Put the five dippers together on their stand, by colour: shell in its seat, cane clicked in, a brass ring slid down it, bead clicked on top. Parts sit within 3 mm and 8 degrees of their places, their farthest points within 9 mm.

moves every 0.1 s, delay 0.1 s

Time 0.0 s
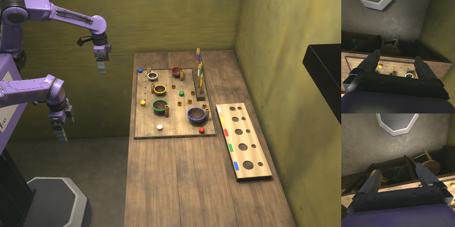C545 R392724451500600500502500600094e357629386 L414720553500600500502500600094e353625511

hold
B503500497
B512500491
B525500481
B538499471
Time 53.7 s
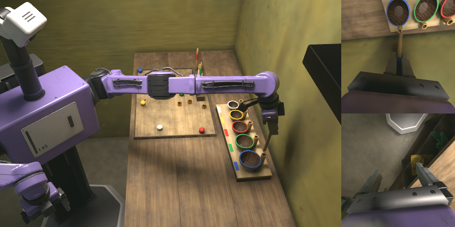C545 R402724360500600500573500568094e325637348 L588709435533594491526500597015e487663447

hold
hold
hold
L500503500
L500507500
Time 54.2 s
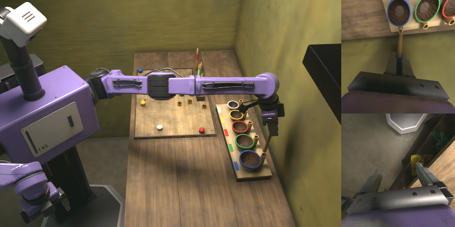C545 R402724360500600500573500568094e325637348 L588710435533594491526500597015e487663447

L500513500
L500517500
L500516500
L500513500
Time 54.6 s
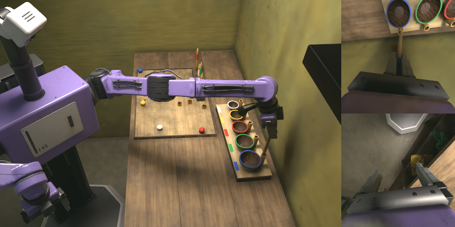C545 R402724360500600500573500568094e325637348 L589714434533594491526500597015e487664446

L499508500
hold
hold
hold
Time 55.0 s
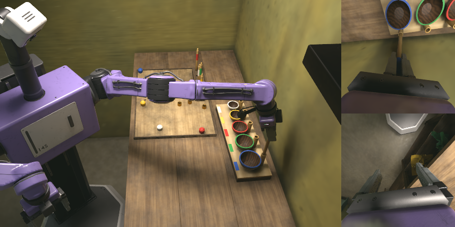C545 R402724360500600500573500568094e325637348 L588717434533594491526500597015e486665445

hold
L500502500
L501506500
L501511500
L501514500
L501513500
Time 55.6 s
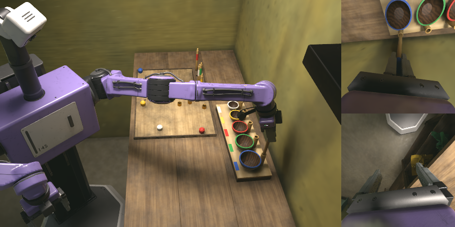C545 R402724360500600500573500568094e325637348 L589718434533594491526500597015e487666445

L502515500
hold
L503516500
hold
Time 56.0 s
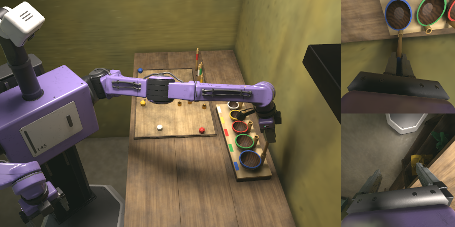C545 R401724360501600500573500568094e325637348 L588719434534594491526500597015e487667445

L502514500
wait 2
L501507500500500502519
L500500501
L500492501
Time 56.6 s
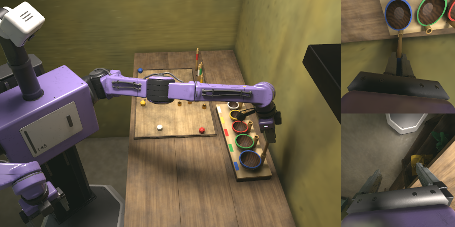C545 R402724360500600500573500568094e325637348 L588719434534594491526500597026e487667445

L500482501
L494470502e493487498
L485463505
L468465511
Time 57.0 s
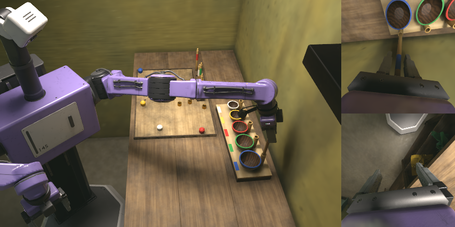C545 R403724360500600500573500568094e325637348 L588715435532594491526501597034e487664446

L452471518501499501500
L436481525501498502500e442460467
L427489530e439466469
L424496536501498503500e441472475
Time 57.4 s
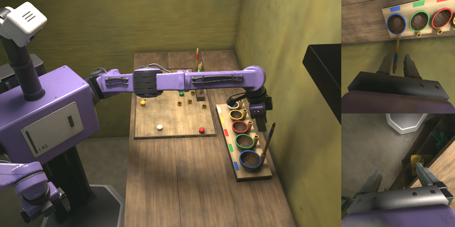C545 R402724360500600500573500568094e326637348 L575705439532594491525501597034e474652438

L427500542501498503500e448477483
L435503552501497504500e460481493
L445504561501497504500e474483501
L455505570501498504500e489484510
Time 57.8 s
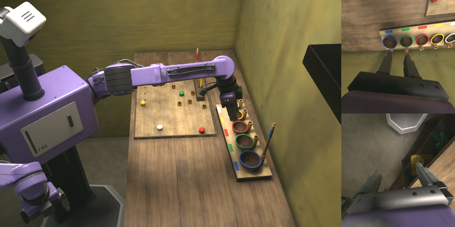C545 R402724360500600500573500568094e326637348 L551703453531595492523501597034e455644431

L464504575501498504500e502485516
L473505579501498504500e514487523
L480504581501497504500e523488528
L486504583501497504500e530489535
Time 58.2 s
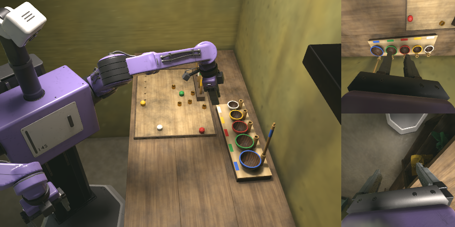C545 R402724360500600500573500568094e325637348 L539704476527596493520501598034e454638436

L490504584501497504500e535491540
L494505585e537494545
L496505585502498503500e537498550
L498505585502498503500e536501554
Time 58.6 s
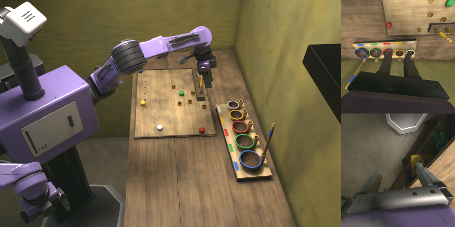C545 R402724360500600500573500568094e325637348 L535706504524597494517501598034e464635448

L498506585502497503500e533504557
L498507585501497503500e531508561
L498510583e527511562
L498512575501499502500
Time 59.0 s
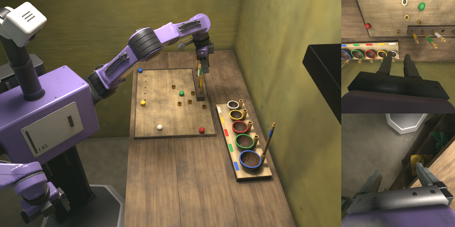C545 R402724360500600500573500568094e325637348 L534707531520598496515501599034e475635467

L498514563
L499514544
L500512527501499500500
L500508514
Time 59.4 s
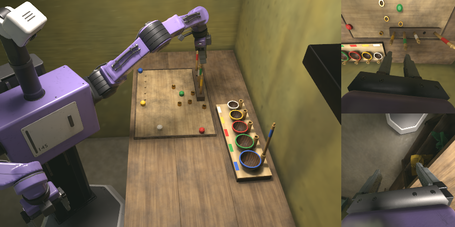C545 R402724360500600500573500568094e325637348 L534711553519598496514502599034e481639485

L500505506
hold
hold
L500501500
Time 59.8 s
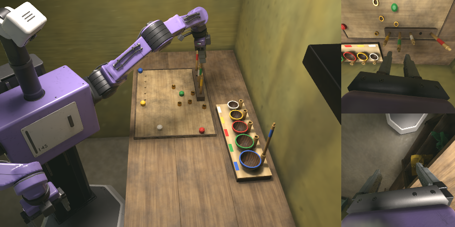C545 R402724360500600500573500568094e325637348 L534713557519598497513501599034e482641488

hold
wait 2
L500506500
L500514500
L500529500e509511500
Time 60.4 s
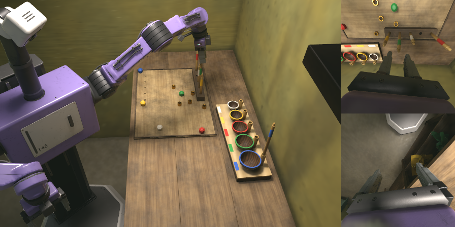C545 R402724360500600500573500568094e325637348 L534714557519598497513501599034e483641488

L500541500
L500549500
L500550500
L500542500
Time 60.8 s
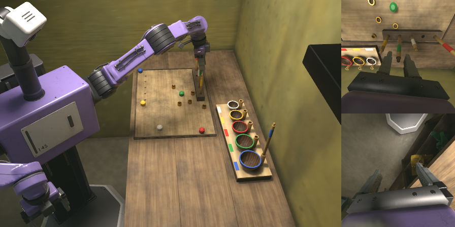C545 R402724360500600500573500568094e325637348 L534726557519598497513501599034e486645488

L499531500
L500517500
L500507500500500500466
hold
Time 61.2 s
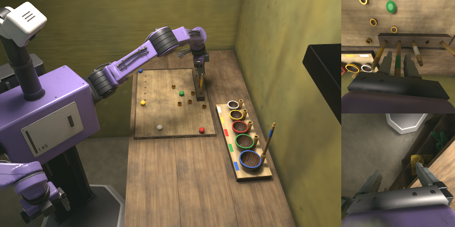C545 R402724360500600500573500568094e325637348 L534738557519598497513501599034e488649491

hold
hold
L500498500
L500491500e500499495
L500482499
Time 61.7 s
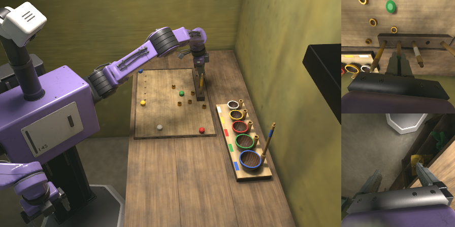C545 R402724360500600500573500568094e325637348 L534738557518598497513501599011e488649491

L501469498
L504459495
L514456487
L526459476500500500500
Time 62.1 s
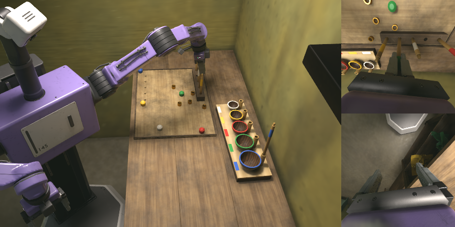C545 R402724360500600500573500568094e325637348 L535730556519598497513501599011e487647489

L540467464e500498480
L551476454500499500500e504504478
L557483448e508510480
L560488444e509513483
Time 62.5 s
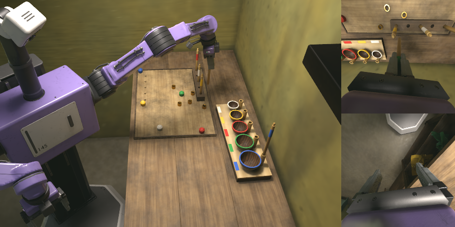C545 R402724360500600500573500568094e325637348 L546718546518598497513500599011e486645483

L557491442500499499500e509514485
L554492439e509515485
L548492434500499499500e508515483
L543492430e507515482
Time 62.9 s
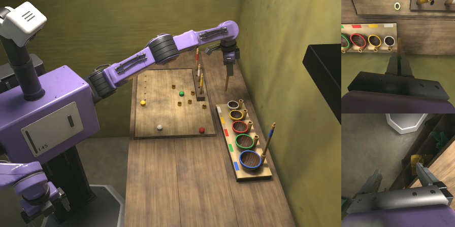C545 R402724360500600500573500568094e325637348 L565714527518598498512500599011e489649477

L536492426499499500500e505513480
L530492424499499500500e503512478
L524492422
L518493420500499500500
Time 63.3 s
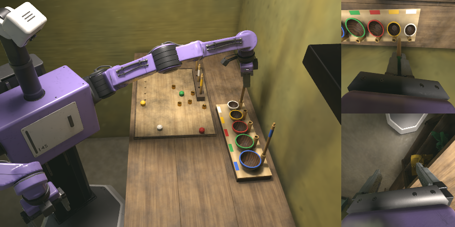C545 R402724360500600500573500568094e325637348 L578712503518598498510500599011e491654471

L515495419
L512498420500499500500
L510502428
L508507440
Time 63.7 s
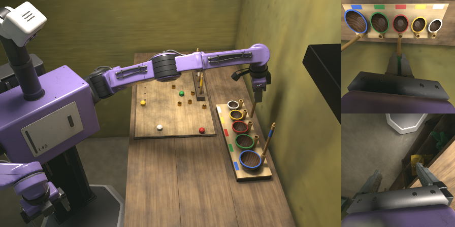C545 R402724360500600500573500568094e325637348 L584710476518598499509500600011e491657463

L506510460
L504511477
L502508489499500499500
L501505496
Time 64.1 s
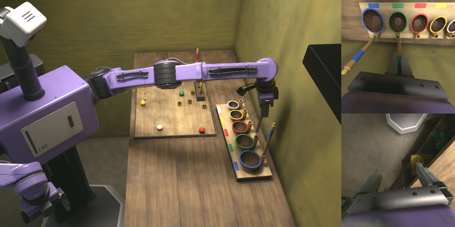C545 R402724360500600500573500568094e325637348 L586713460518598499509500600011e492662459

hold
hold
hold
L500503499
L500507498
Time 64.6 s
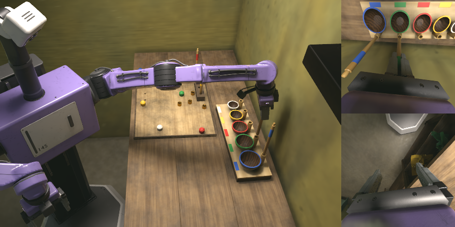C545 R402724360500600500573500568094e325637348 L586714459519598498509500600011e492662458

L500513498e500507494
L500517499e500508493
L500517500
L499515500
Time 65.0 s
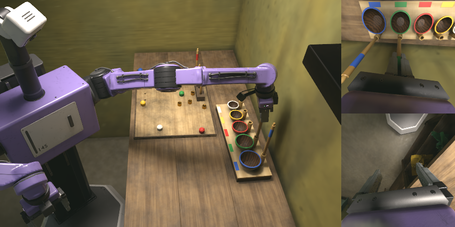C545 R402724360500600500573500568094e325637348 L586718458519598498509500600011e492664457

hold
hold
L500501500
hold
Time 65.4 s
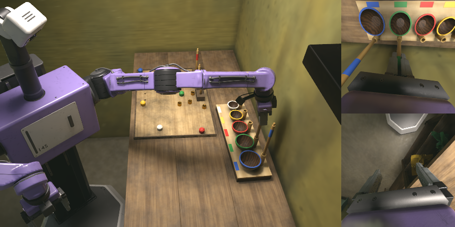C545 R402724360500600500573500568094e325637348 L586721459519598498509500600011e492665456

hold
hold
hold
L500502500
L500506500
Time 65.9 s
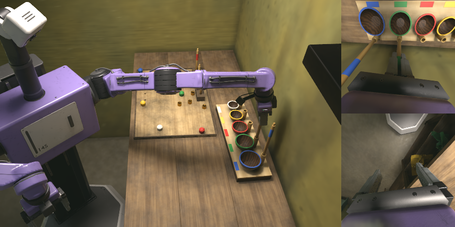C545 R402724360500600500573500568094e325637348 L586722459519598498509500600011e492665456

L500511500
L501514500
L501515500
L501517500
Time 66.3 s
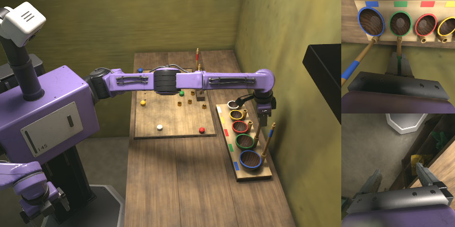C545 R402724360500600500573500568094e325637348 L586723458520598498509500600011e492666455

L502518500
L503517500
hold
hold
L502509501499499502523
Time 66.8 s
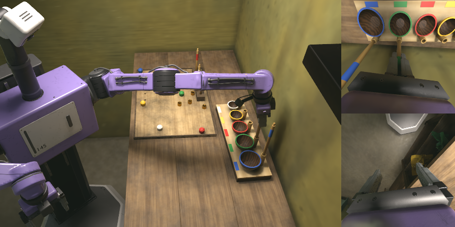C545 R401724360501600500573500568094e326637348 L586723458520598498509500600011e492666455

L502501501
L502493501
L501482501
L495467501
